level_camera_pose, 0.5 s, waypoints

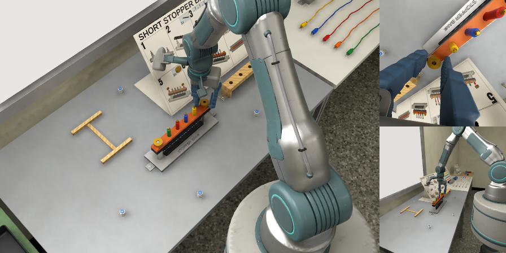R 26 1083 838, 0 100 0, -98 0 20, 32. Camera 1187, 0 82 57, 100 0 0
R507771459500600500402500520032

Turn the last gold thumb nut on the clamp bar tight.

R508771456500600500444500417032
